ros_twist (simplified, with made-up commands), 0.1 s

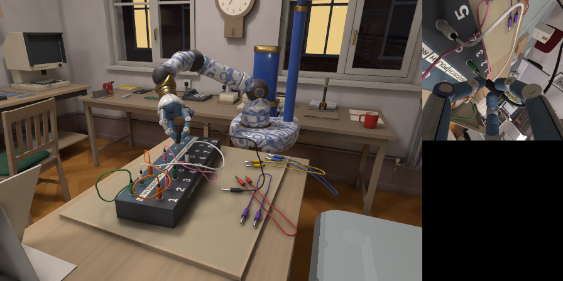R 689 -120 184, 62 51 -60, 45 40 80, 16, tips 0 -20 147, 12 5 146, -13 7 146. Base. Camera 1405 236 478, -88 -31 -36, -33 94 1

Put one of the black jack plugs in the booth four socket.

twist: {linear: {x: 0.001, y: 0.014, z: -0.125}, angular: {x: 0.06, y: -0.02, z: 0.00}}
gripper: {position: 0.001}
thumb: {thumb_x: 0.000, thumb_y: 0.000, thumb_z: 0.000}
index: {index_x: 0.000, index_y: 0.000, index_z: 0.000}
middle: {middle_x: 0.000, middle_y: 0.000, middle_z: 0.000}
cmd_vel: {linear: {x: 0.000, y: 0.000}, angular: {z: 0.00}}
